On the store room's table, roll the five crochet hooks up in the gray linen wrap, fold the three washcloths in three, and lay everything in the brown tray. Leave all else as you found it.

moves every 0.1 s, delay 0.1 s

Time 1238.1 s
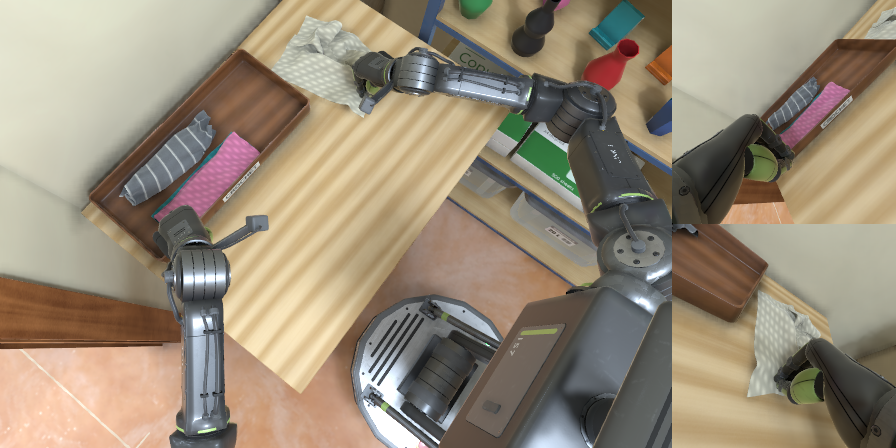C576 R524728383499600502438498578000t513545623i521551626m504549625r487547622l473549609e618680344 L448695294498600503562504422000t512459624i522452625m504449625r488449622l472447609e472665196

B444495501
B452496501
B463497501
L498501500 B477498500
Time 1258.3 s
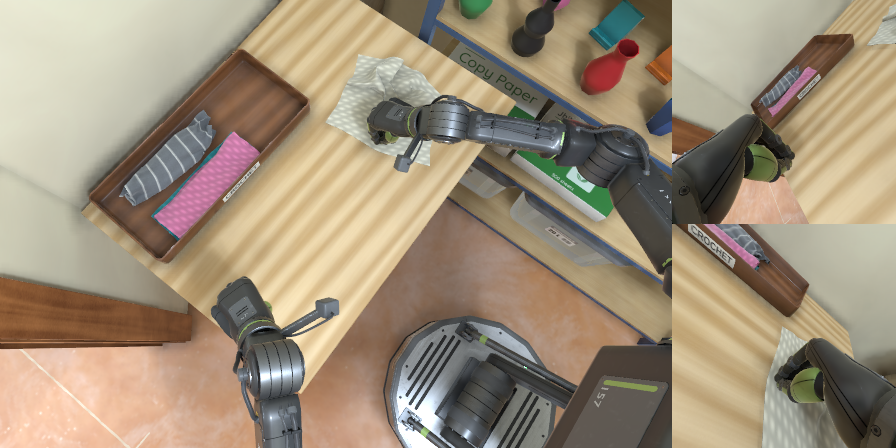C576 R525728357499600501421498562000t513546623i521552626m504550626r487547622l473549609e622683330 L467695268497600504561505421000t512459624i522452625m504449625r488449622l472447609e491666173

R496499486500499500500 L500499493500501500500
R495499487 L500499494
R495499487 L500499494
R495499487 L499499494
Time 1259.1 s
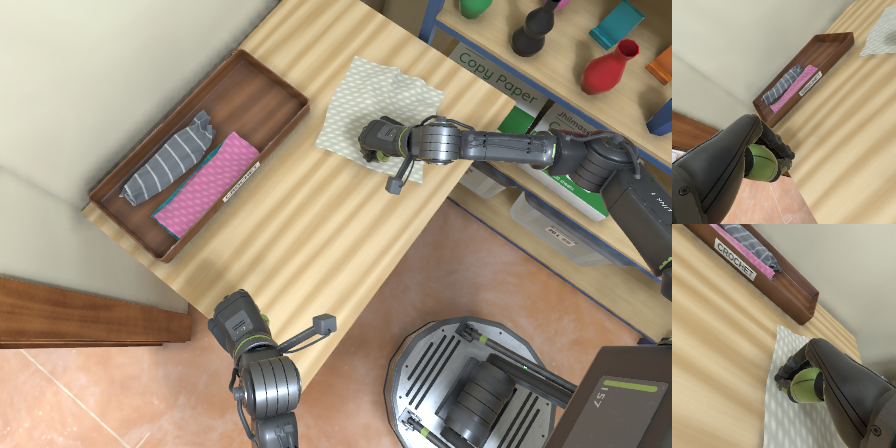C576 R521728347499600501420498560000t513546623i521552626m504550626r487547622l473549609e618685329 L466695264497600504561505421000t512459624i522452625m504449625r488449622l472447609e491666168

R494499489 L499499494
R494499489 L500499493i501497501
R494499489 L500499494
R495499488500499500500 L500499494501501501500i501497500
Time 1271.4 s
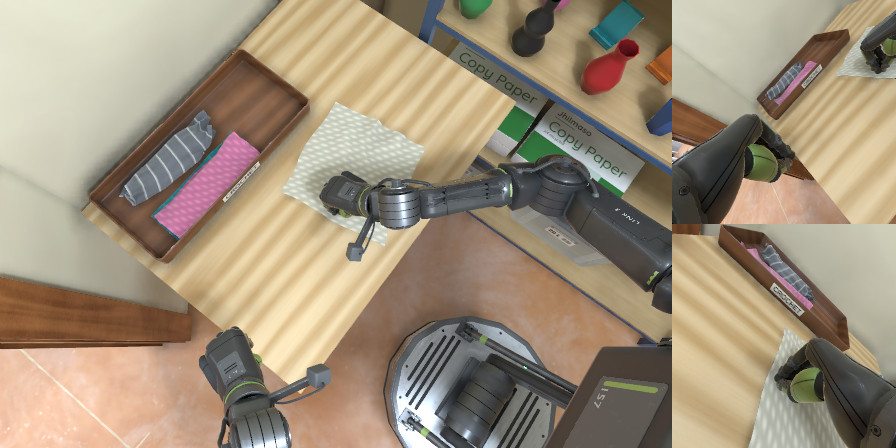C576 R502728318499600501417498556000t513546623i520552626m504550626r487547622l473549609e599689319 L464695250495600507556509418000t513458623i523451625m504449625r488449622l472447609e493666153

R486500479 L498497490501499500500
R486500479500501500500 L498497489
R487500481e483498490 L498498490
R487500482 L497497491e501496493
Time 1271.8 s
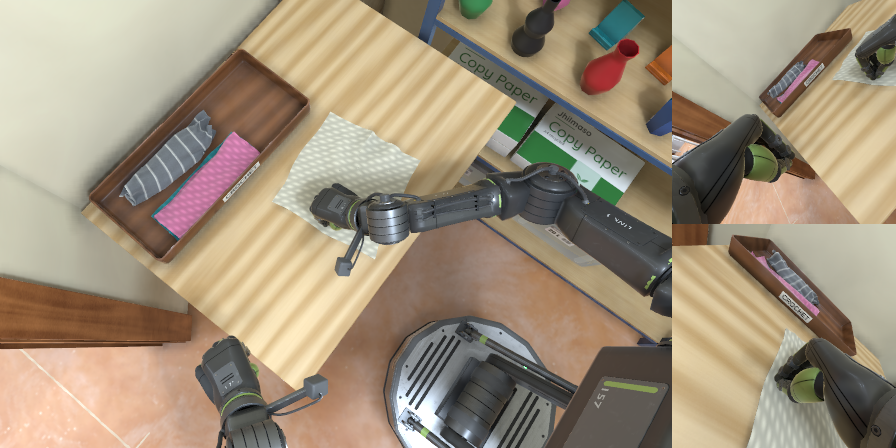C576 R496728310499600501418498557000t513546623i520552626m504550626r487547622l473549609e591689314 L462694246495600508557509418000t513458623i522452625m504449625r488449622l472447609e494666148

R488500483 L498497492499499500500
R488500483 L498497492
R489500484500501500500 L499498493
R490500484 L499497493
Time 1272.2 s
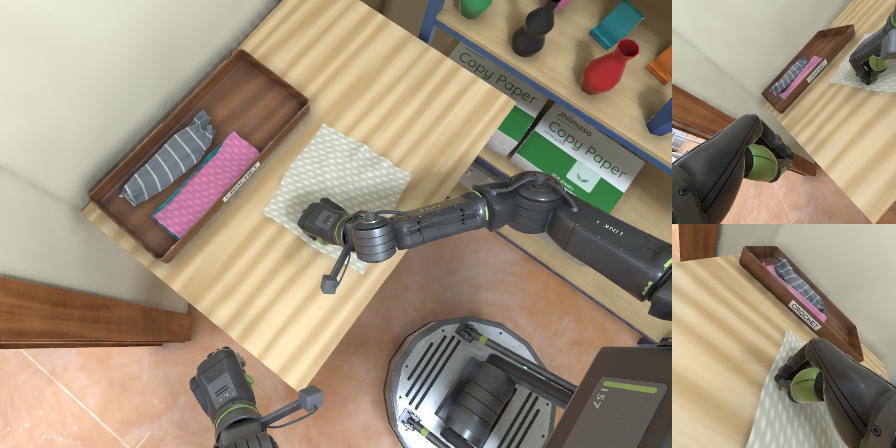C576 R491728304499600501418498557000t513546623i520552626m504550626r487547622l473549609e586688310 L461694242495600507557509419000t513458623i522452625m504449625r488449622l472447609e494665146

R491500486 L499498493i501497500
R491500487 L499498494500499500500
R492500488 L500498495
R493500488 L500498495
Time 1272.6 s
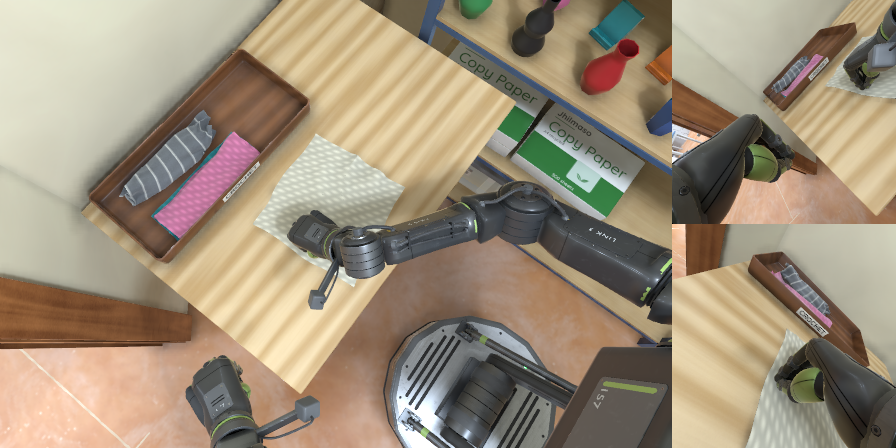C576 R487728298499600501418498558000t513546623i520552626m504550626r487547622l473549609e581688306 L460693239495600507558509419000t513458623i522452625m504449625r488449622l472447609e495664144

R494500490500501500500 L500498495
R494500490 L500498495
R494500491 L500498495
R495500492 L500498496
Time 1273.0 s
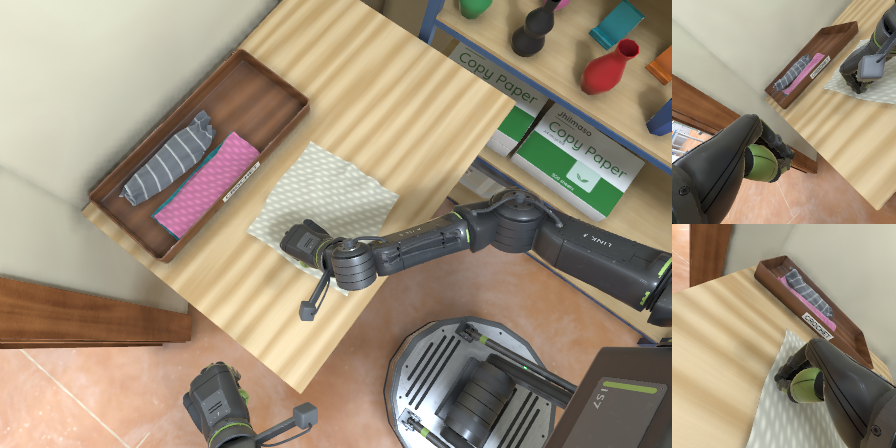C576 R483728293499600501419499559000t513546623i520552626m504550626r487547622l473549609e577687301 L459693237495600507558509419000t513458623i523452625m504449625r488449622l472447609e496664141

R496500493 L500498498
R497500494 L501498498500499500500
R498500495 L501498498
R499500496 L501498498
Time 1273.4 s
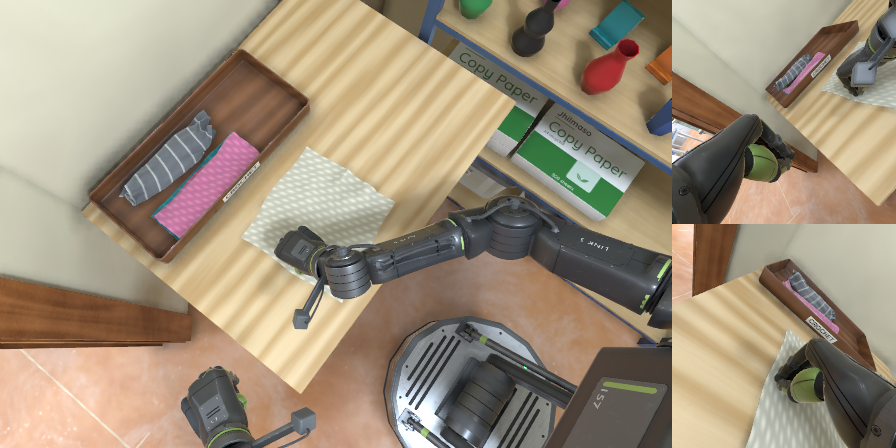C576 R481728290499600501419498559000t513546623i520552626m504550626r487547622l473549609e575687299 L459693236495600507559509420000t513458623i523452625m504449625r488449622l472447609e496664141

R499500497
R500499498t503509497i500492497m501497498
R500496499t503511496i500491497m501496498 L501499500i500498500
R501493499t503508497i500492497m501497498 Li500497501
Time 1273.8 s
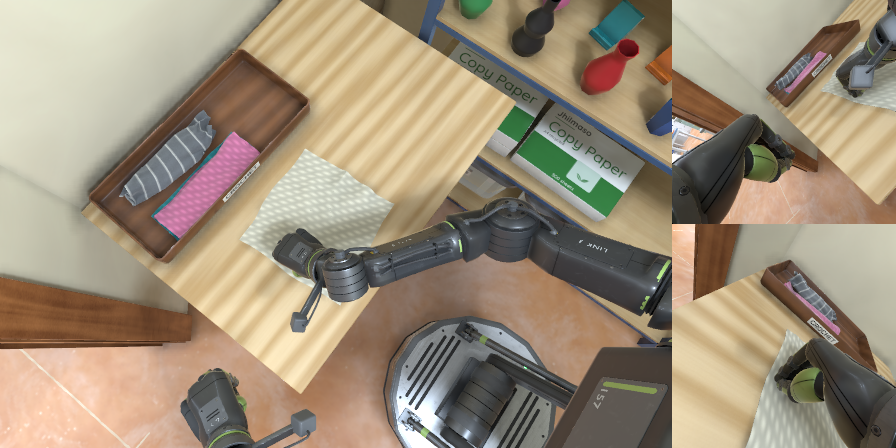C576 R481728289499600501419499559000t514546623i521552626m504550626r487547622l473549609e575686298 L459693235495600507559509420000t513458623i523452625m504449625r488449622l472447609e496664140

R501488500t502511496i499490496m500496498 Lt501499499i501495501m500499500r500499500l500498500
R502485501t502511496 Lt501505500i501493501m500496500r500495500l500495500
R504484502t502506497i499494497m500498498r500502500l499502500 L504499502t501508500i500491500m500494500r500493500l500494500
R507485504500499500500t502497500i499500499m500503499r500507500l499506500e502493508 L507501505t501508501i501490501m500494500r500494500l500494500
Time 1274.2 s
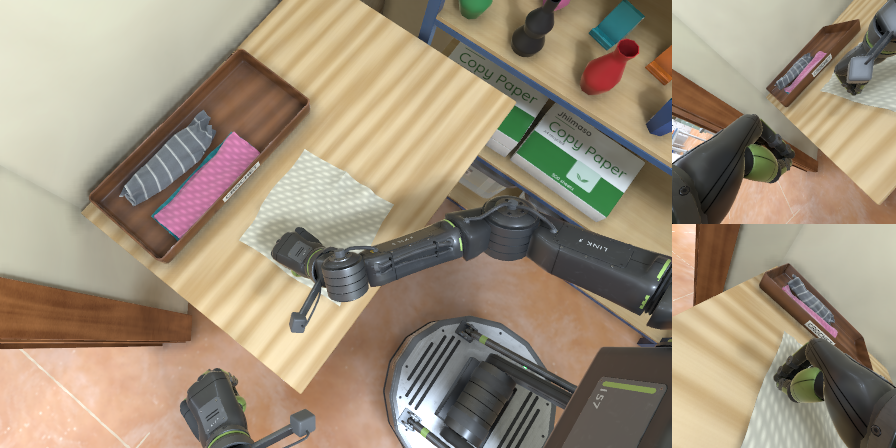C576 R481724289499600501419498558000t514546623i522552626m504550626r487547622l473549609e574685299 L459693235495600507559509420000t513459623i523450626m504448625r488448622l472445609e496664140

R512484507500498500500t501489501i500507500m500509501r500510500l499509500 L511503509499499499500t500506501i500488501m500495501r500495500l500495500
R517483510499497500500i500506500m500507500l500510500 L515504512498498498500t500505501i499493500m500495501r500495500l500494500
R520482512499497499500t500488501i500508500m500508500r500509500 L519505516498499498500t501503500m500496500
R523483514499496499500t500494501i499505500l500506500 L521507518497499499500t501504500i499498499m500496500r500496500l500496500
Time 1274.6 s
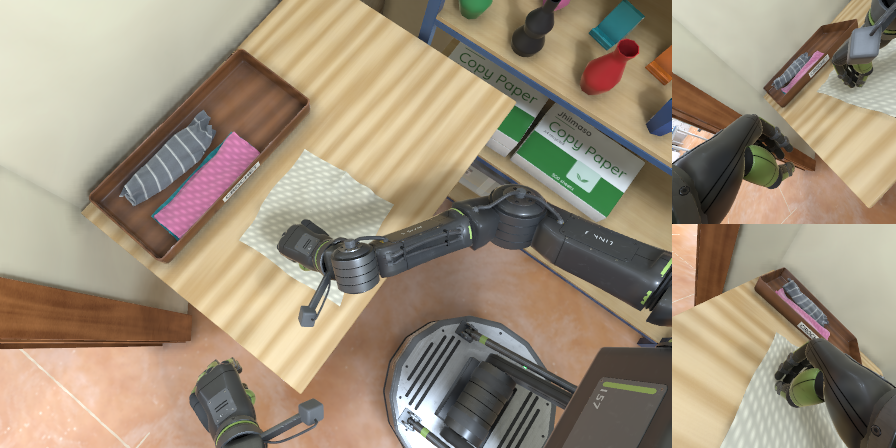C576 R486717292499600500417499556005t515537624i522557626m504558625r487557622l472559609e579683306 L463695239497600505560506420015t513468624i522437627m504440626r488439622l472437609e495665145

R524484514499496499500t500494500i499505500m500505500r500506500l500506500 L521508518497498499500r500497500
R525487514499496499500t501495500i499505500m500505500r500506500l500507500 L522508518498498498500t500503500i500497500m500496500r500496500l500497500
R524490513500496499500 L521508518498498498500
R522493513500496499500t500496500i500504500m500504500r500504500l500504500 L520507517498498499500t501502500i499498499m500497499r500497500l500497500
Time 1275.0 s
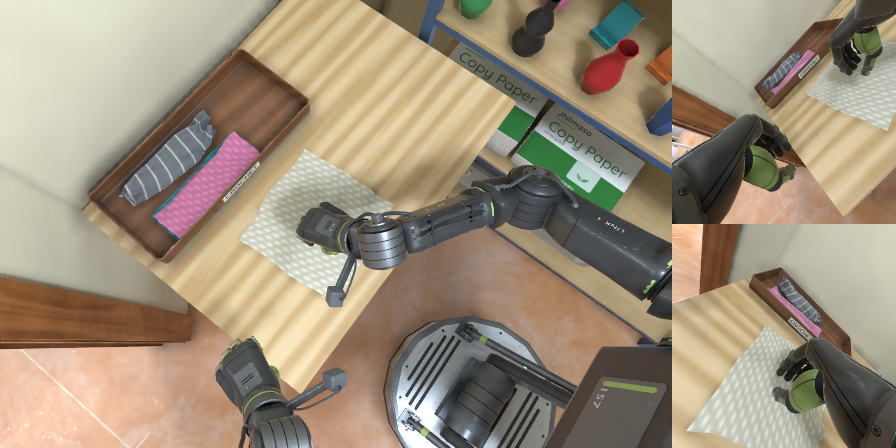C576 R496711298500600500414500551019t515530624i521564625m504564625r487564622l472567609e587683314 L472699247499600502562502422021t514471624i522435626m504436626r488435622l472434609e493667153

R520496512499496498500 L518506516498499499500m500498500
R519499512499497499500t500497500i500503500m500503500r500503500l500503500e517498513 L517506515499499499500t501503500i500498499m500497500r500497500l500497500e497501517
R519500511499497499500 L517506514499499499500i500498500r500498500
R519499511500497499500t500497500i500502500m500503500r500503500l500503500 L517506514499499499500t500503500i500497500m500497500r500497500l500497500
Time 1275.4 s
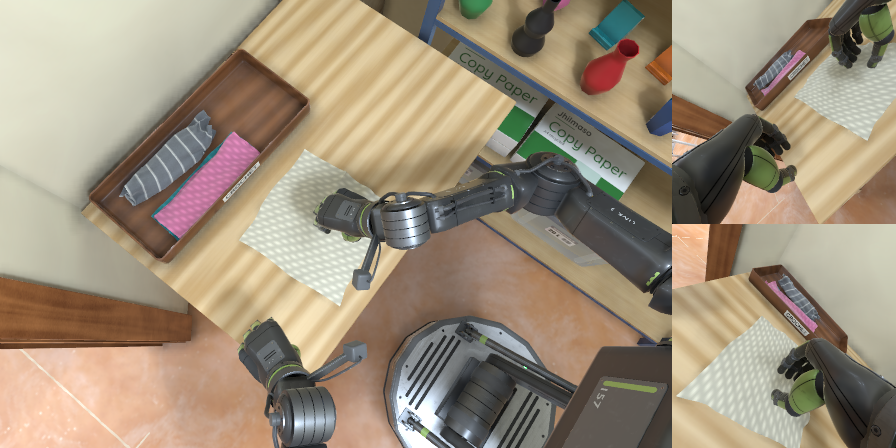C576 R503710303502600499412502547025t515527624i521567625m504567625r487568622l472570609e593683319 L479702253501600499564499423025t515473624i521433625m504433625r488433622l472431609e492668158

R519499511500497499500 L516506514
R518500511499497499500t500497500i500502500m500503500r500502500l500502500 L516506514499499499500t500502500i500497500m500498500r500498500l500497500
R518500510499497499500i500502500 L516506514499499499500
R518500510500497499500t500497500i500503500m500502500r500502500l500502500 L516507514499499499500t500503500i500498500m500498500r500498500l500498500
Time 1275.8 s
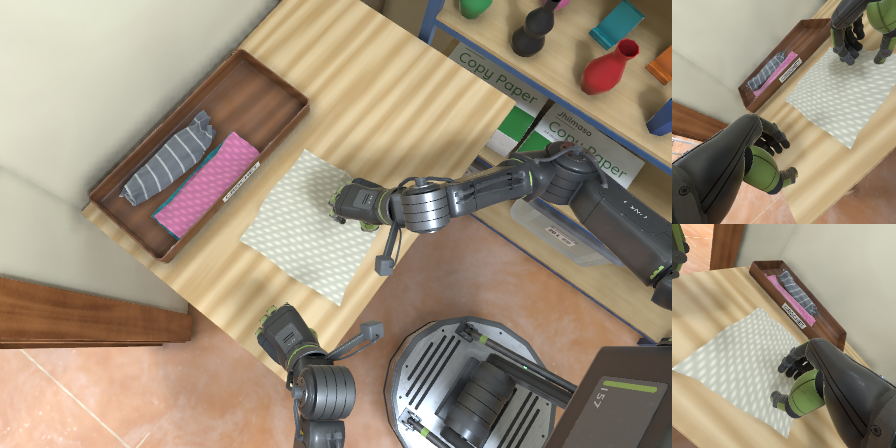C576 R511710308503600499410503543030t515524624i521569625m504570625r487570622l472572609e601683323 L485704259502600498565497424031t515476624i521430625m504430625r487430622l472428609e492670165

R518500510500497499500t500498500 L516507514499499500500
R518501511499497499500t500498500i500502500m500502500r500502500l500502500 L516506514499499500500t500503500i500498500m500498500r500498500l500498500
R518501510499497499500 L516506513499499499500
R518502510500497499500t500498500i500502500r500502500l500502500 L515507513499499499500i500498500m500498500r500498500l500498500
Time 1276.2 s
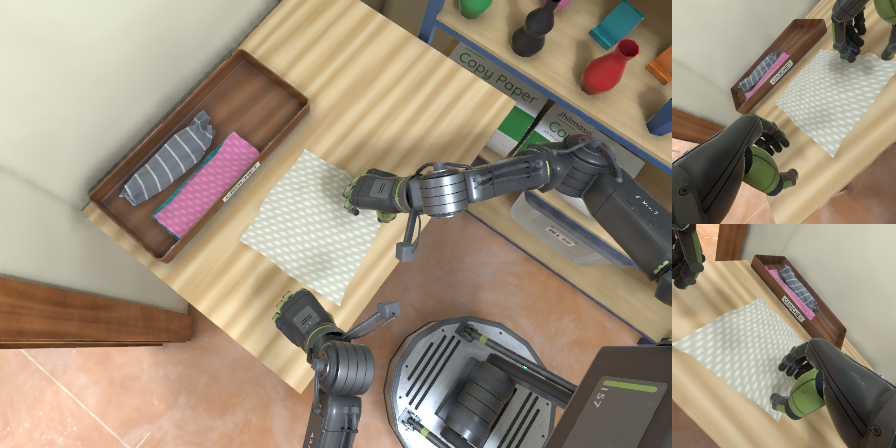C576 R519711313505600498408505538036t515521624i521572626m504573625r487573622l472575609e611683327 L493708266504600496566495425036t515479624i521428625m503428625r487427622l472426609e493673175

R517503510500497499500 L515507513
R516503509500497499500i500501500 L514506513
R511501505 L509503508500499500500
hold
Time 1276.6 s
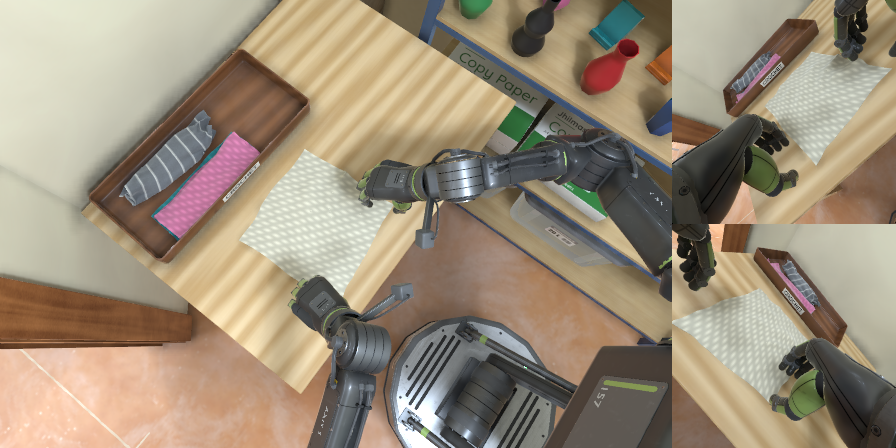C576 R525712317506600498406506534038t514520624i521574626m503573625r487574622l472576609e616683329 L498711271504600495567493426038t515479624i521426625m503426625r487426622l472424609e494675180

R500499499 L500499499500500500500
hold
hold
hold
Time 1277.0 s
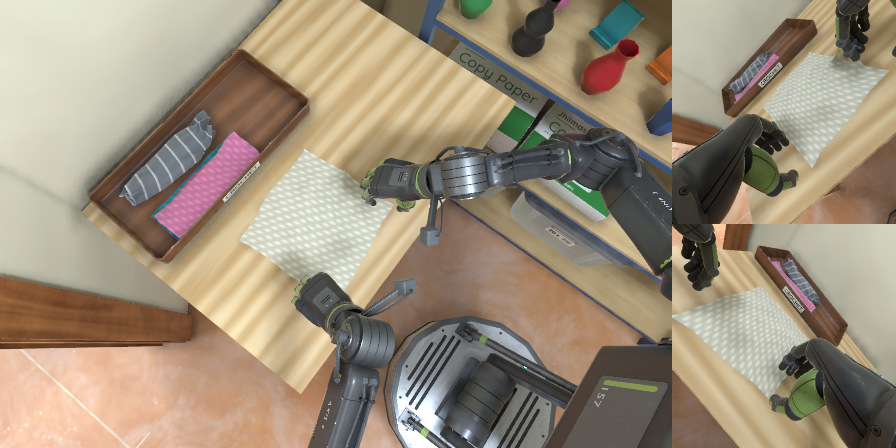C576 R526712317506600498406507534039t514520624i521574626m503573625r487574622l472576609e618683329 L499712272505600495567493426038t515479624i521426625m503426625r487426622l472424609e494675182

hold
R500498498 L500499498
hold
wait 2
R501502500500499500500 L502500501500499500500
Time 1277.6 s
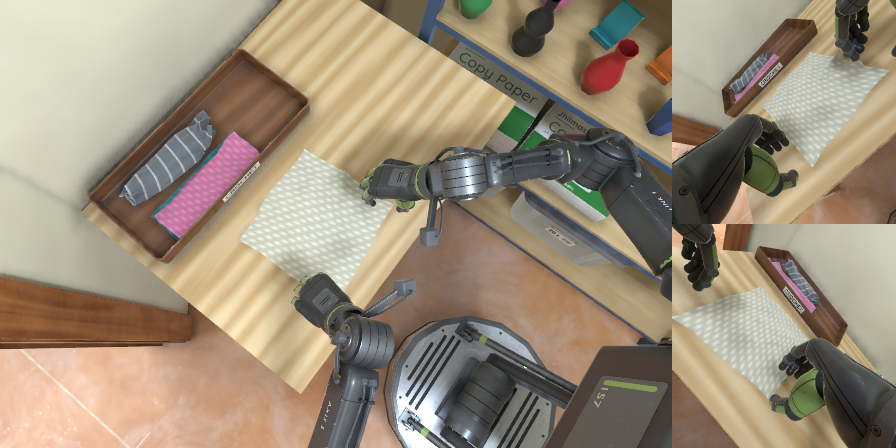C576 R526712317506600498406507534039t514520624i521574626m503573625r487574622l472576609e617683329 L499711271505600495567493426038t515479624i521426625m503426625r487426622l472424609e494675181

R501504500500498500500 L504502503500498500500
R502507500500498500500 L506505505500497500500
R502508500500498500500 L508506506500496500500
R502510500500497500500 L508508507500496500500
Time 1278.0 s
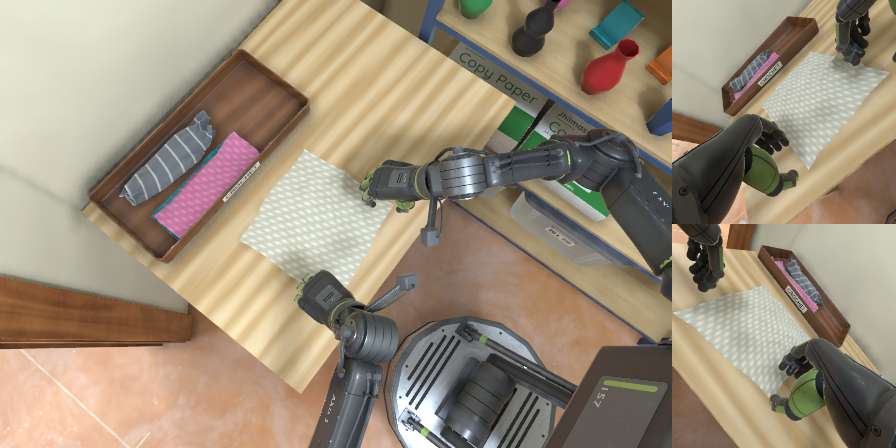C576 R526715317506600498405507532039t514520624i521574626m503573625r487574622l472576609e618684329 L500713273505600495569493428038t515479624i521426625m503426625r487426622l472424609e495676183

R502510500500497500500 L508509507500496500500e503503510
R502511500500498500500 L507511506500497500500
R501511500500499500500 L505511505500497501500
R501512500500499500500 L504513503500498500500
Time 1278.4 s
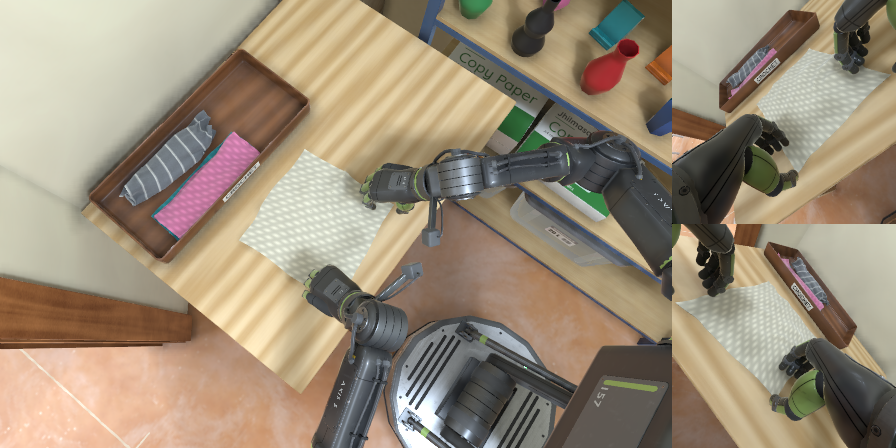C576 R527719318507600498404507528039t514520624i521574626m503573625r487574622l472576609e620686329 L503718276505600495573493432038t515479624i521426625m503426625r487426622l472424609e496678188

R501511499 L503513501
R500510499 L502513500
R500509499 L501511499
R500507499 L500509499
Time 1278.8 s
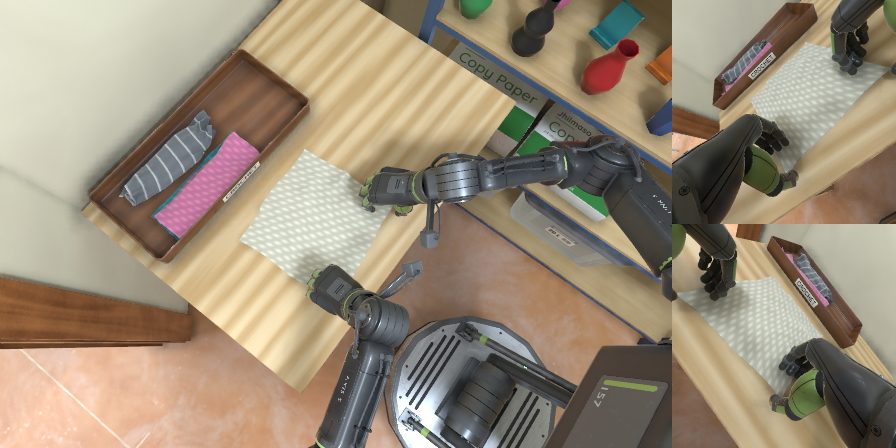C576 R527725318507600498404507528039t514520624i521574626m503573625r487574622l472576609e621688328 L504724277505600495574493433038t515479624i521426625m503426625r487426622l472424609e498681189

R500505499 L500507499
L501504499
R501500499
Lm501500500
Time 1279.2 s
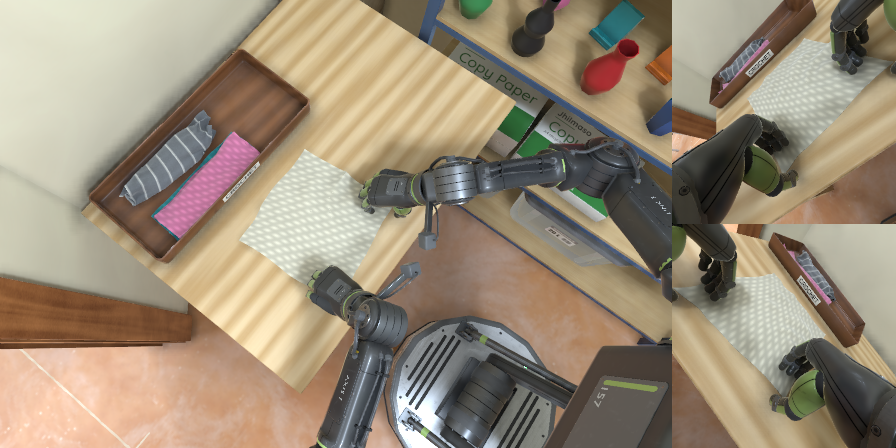C576 R527727318507600498404507527039t514520624i521574626m503573625r487574622l472576609e621689327 L504726277505600495574493433038t515479624i521426625m503426625r487426622l472424609e498682188

hold
hold
R502499497 L501499497i500500501
R504499494500501500500 L503499495500501500500m500499501
R506499492500502500500 L504500493
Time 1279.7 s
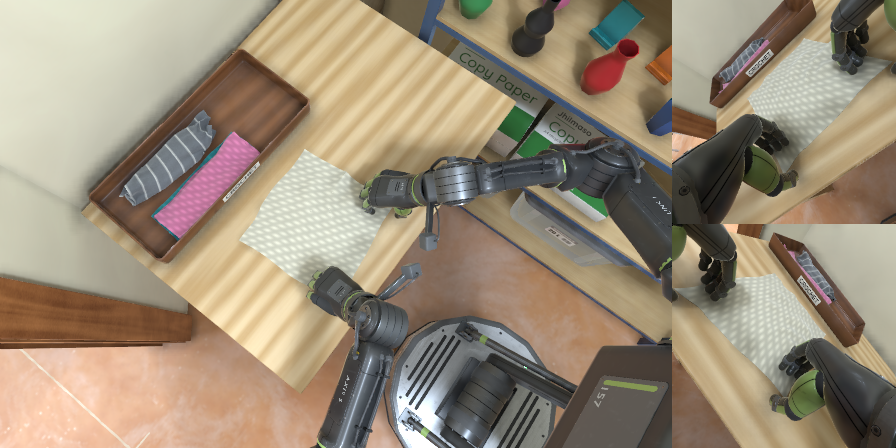C576 R527727317507600498404507528039t514520624i521574626m503573625r487574622l472576609e622689327 L504726277505600495574493433039t515480624i521426625m504426625r487426622l472424609e498682188

R506498491 L504500492500501500500
R506498491500502500500 L503500492500502500500
R507499491 L503500492500502500500m500501500
R508499490500502500500e504499501 L504500492500502500500m499501499
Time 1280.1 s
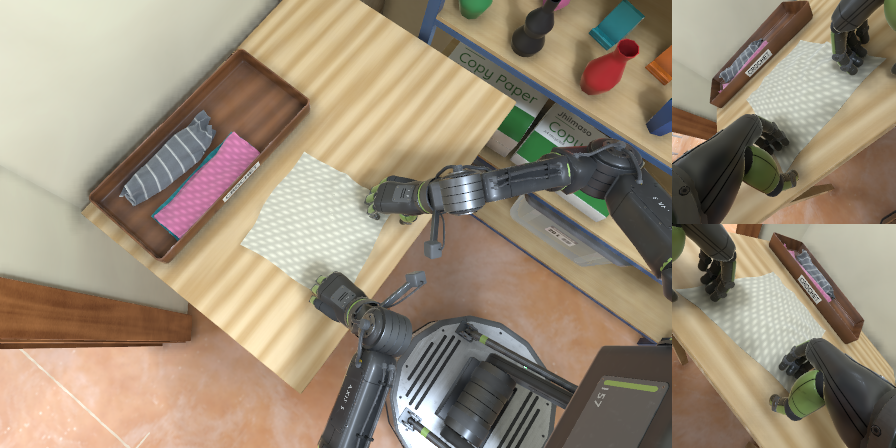C576 R530727314506600498405507531039t514520624i521574626m503573625r487574622l472576609e623690327 L506726274505600496572494431039t515480624i521426626m504426626r487426622l472424609e498683186

R508499489500502500500 L506500491500502500500
R508499488500502500500 L506500490500503499500i500501499
R509499488500503500500 L506500490499503499500
R509499488500503500500 L505500490499503500500
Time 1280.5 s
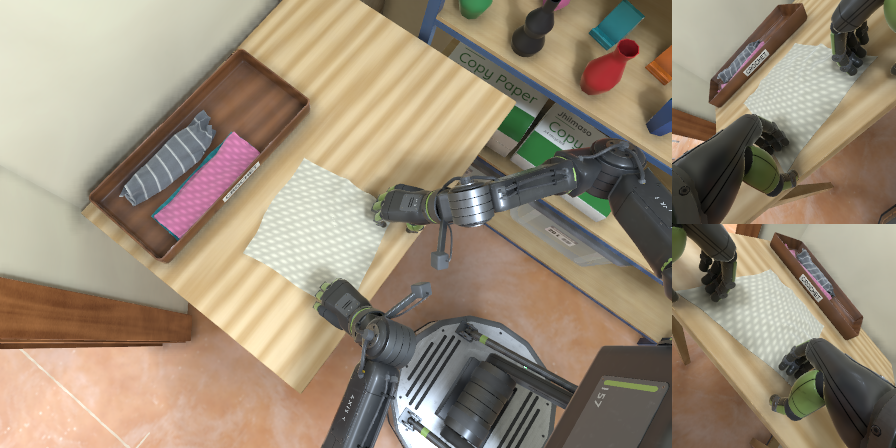C576 R533727309506600497406507533039t514520624i521574626m503573625r487574622l472576609e625690327 L508726271505600496570493428038t515480624i521426625m503427625r487426622l472424609e497683182

R509499488500502500500 L505499490500502500500i500501500
R509499488500502499500 L505499490500502500500
R508499488500502499500 L505499491500502500500e498497493
R507499489500502500500 L505499492500502500500
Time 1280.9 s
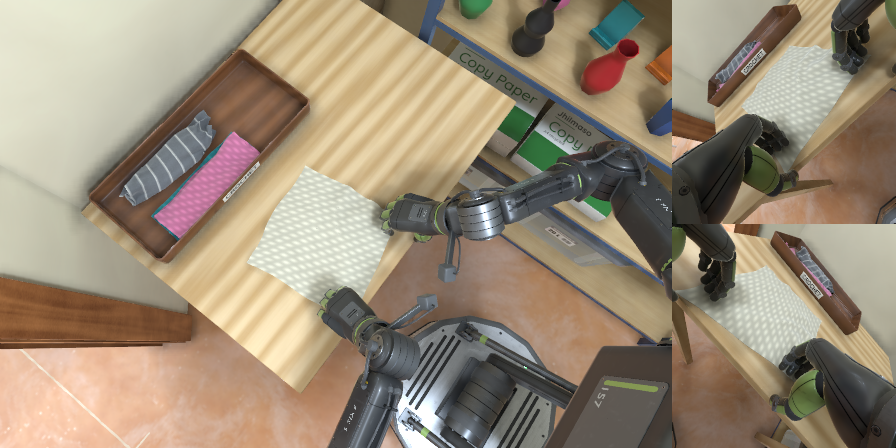C576 R537727305506600497407507537039t514520624i521574626m503573625r487574622l472576609e626691327 L510726267504600495567493426038t515480624i521427625m503427625r487426622l472424609e497683179

R507499490500502500500 L505500492500502500500
R507499492500502500500 L504500493500502500500
R506499492500502500500 L503499493500502500500
R505499492 L504499494
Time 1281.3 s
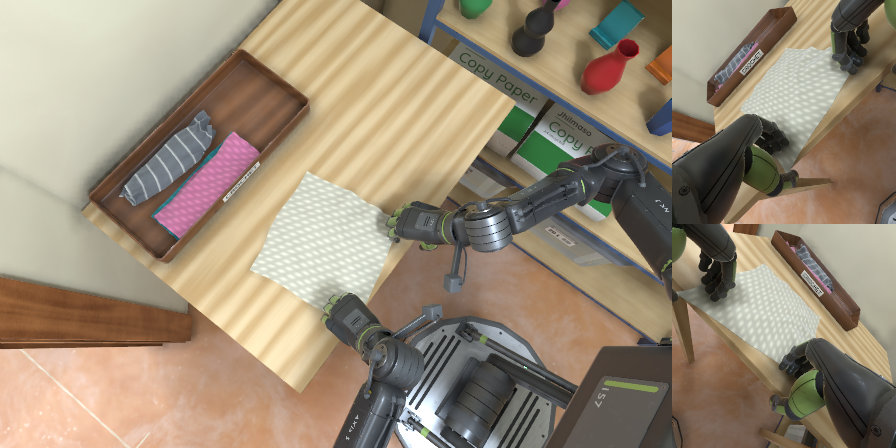C576 R540727301506600497409507540039t514520624i521574626m503573625r487574622l472576609e627692326 L512726263504600495565494424038t515480624i521427625m503427625r487426622l472424609e496683175

R505499493500501500500 L504499495500501500500
R503499496 Li500499500
hold
L500499499
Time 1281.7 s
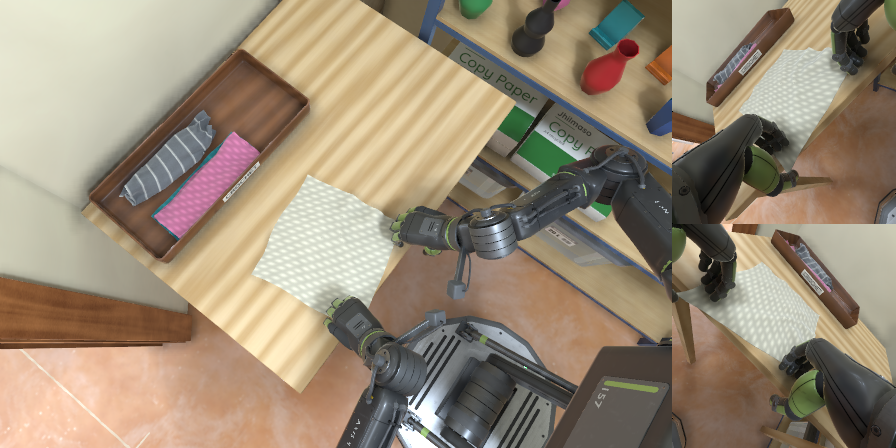C576 R541727299506600497409507541039t514520624i521574626m503573625r487574622l472576609e627693326 L513726262504600495564493423038t515480624i521426625m503427625r487426622l472424609e496683174

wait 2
R499496500 Li500500501
R497493501
R495492503
R494494503500499500500
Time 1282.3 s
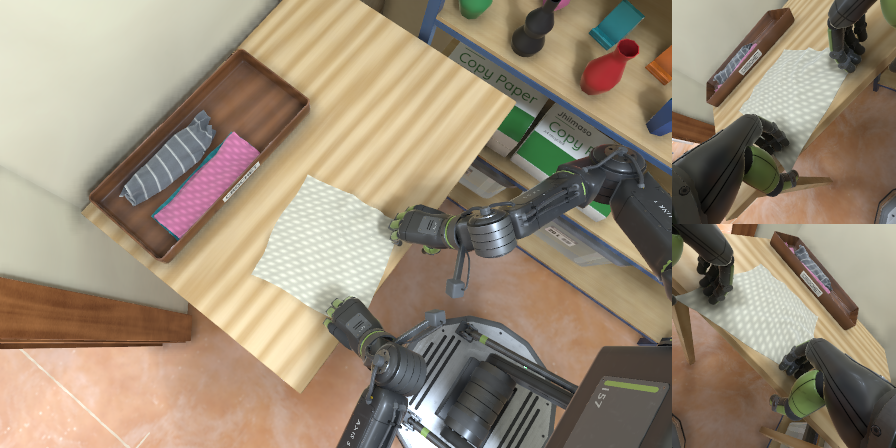C576 R540725299506600497409507541039t514520624i521574626m503573625r487574622l472576609e626693326 L513726262504600495564494423038t515480624i521426626m503427625r487426622l472424609e496683174

R492497505 L501500499
R490498506501499500500
R488499506501498500500 Li500499499
R488499507500498500500
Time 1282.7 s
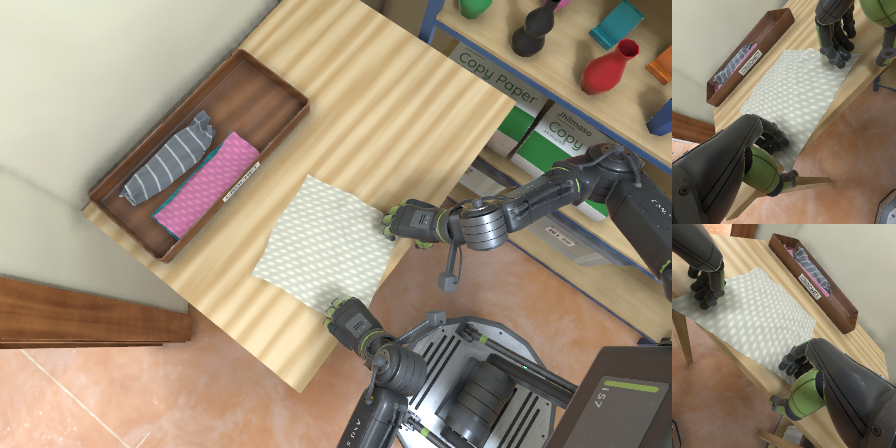C576 R536724302506600498408507540039t514520624i521574626m503573625r487574622l472576609e624692326 L513726262504600495564494423038t515480624i521426626m503427625r487426622l472424609e496683174

R490499506500498500500
R493499504
R497502501
R499505500
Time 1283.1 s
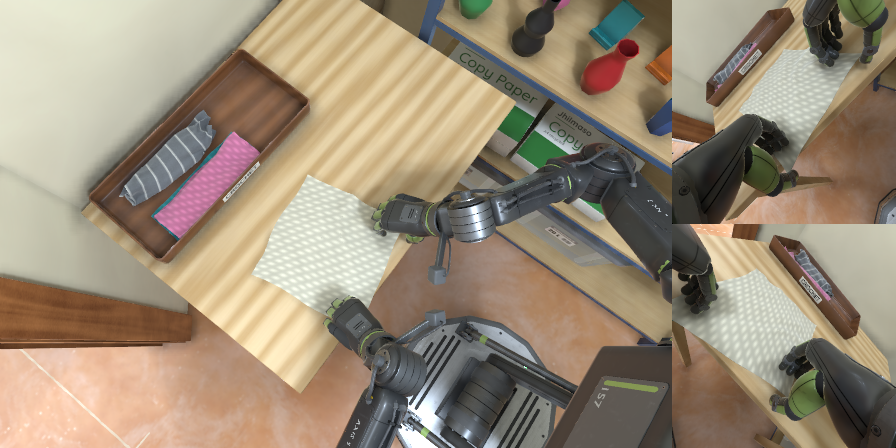C576 R532725305507600498408507538039t514520624i521574626m503573625r487574622l472576609e621691326 L513726262504600495564494423039t515480624i521426625m503427625r487426622l472424609e496683174

R500508499
R501507499
R501504500
Li500501501
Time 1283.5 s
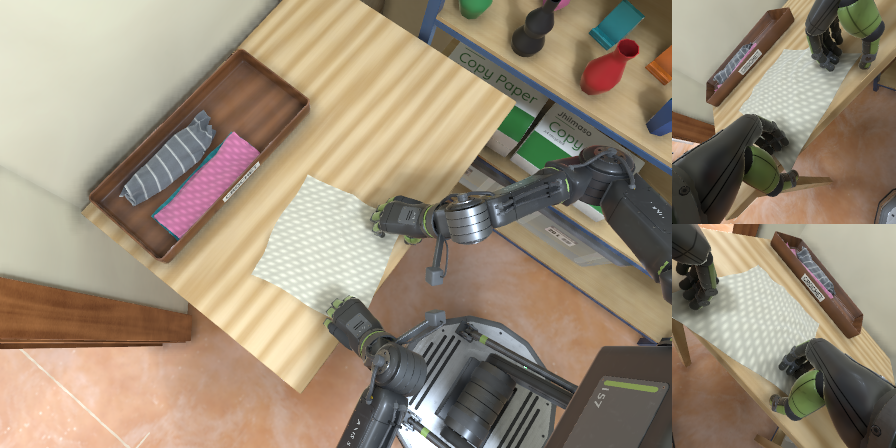C576 R532727304506600498408507537039t514520624i521574625m503573625r487574622l472576609e621693325 L513726262504600495564494423039t515480624i521426625m503427625r487426622l472424609e496683174

hold
R502500499
R503500498
R504500498
R505500497
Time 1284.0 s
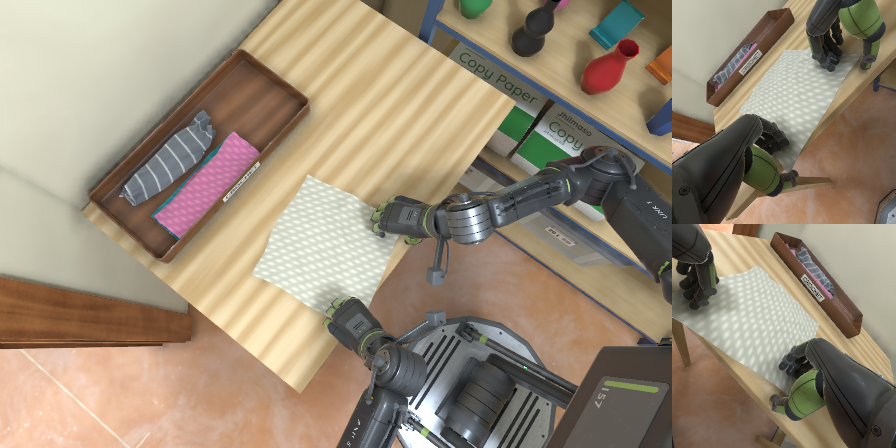C576 R532727304506600498408506538039t514520624i521574625m503573625r487574622l472576609e622693325 L513726262504600495564494423038t515480624i521426626m503427625r487426622l472424609e496683174

R506500496
R506500496500501500500 Li500500499
R507500496
R508500495500501499500
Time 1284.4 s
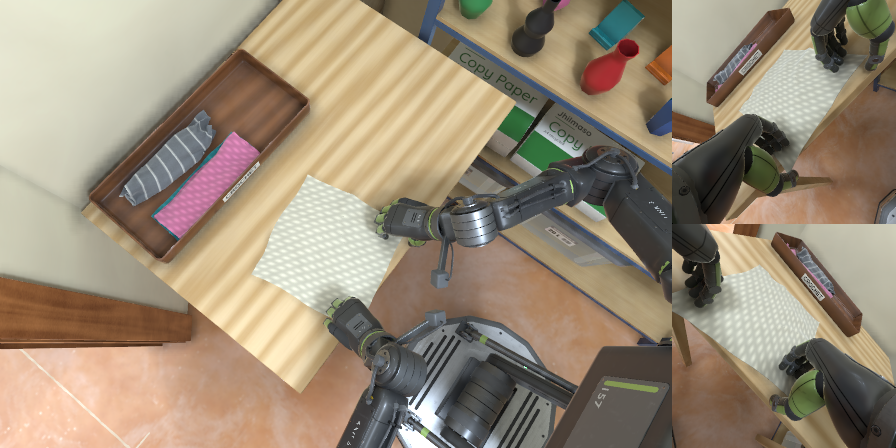C576 R534727303506600498408506538039t514520624i521574625m503573625r487574622l472576609e624693325 L513726262504600495564494423038t515480624i521427625m503427625r487426622l472424609e496683174

R509500494500501499500
R509500493500502500500
R510500493i500499500e505498502
R511500493500501499500
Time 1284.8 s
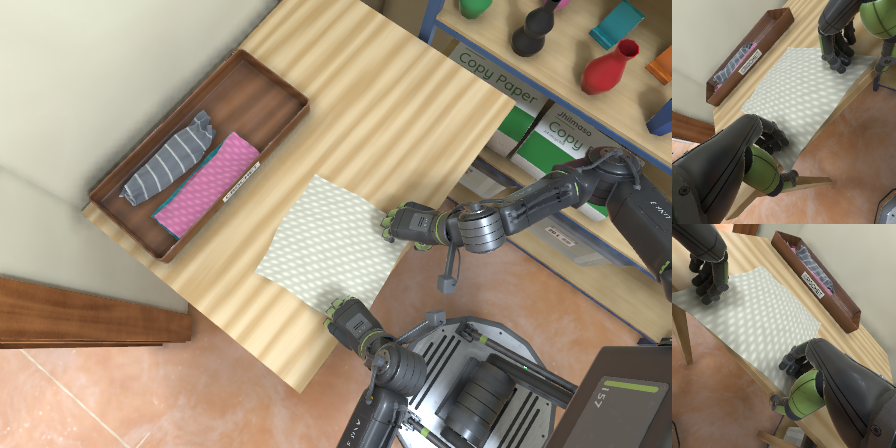C576 R538727301506600498409506540039t514520624i521574625m503573625r487574622l472576609e626693325 L513726262504600495564493423038t515480624i521426625m503427625r487426622l472424609e496683174

R511500494500501499500
R507500495 Li500500501
hold
R501500499
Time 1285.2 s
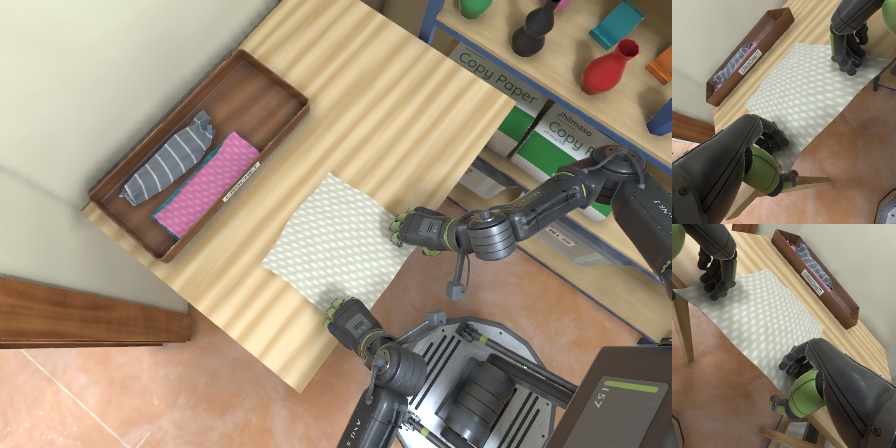C576 R541727299506600498409506541039t514520624i521574625m503573625r487574622l472576609e627693326 L513726262504600495564493423038t515480624i521426625m503427625r487426622l472424609e496683174

Ri501498499
R501500499500500500500
R502501499501500504500 L501501498503500503500
R503502499503500508500m501501500 L501502497507500506500i500499500
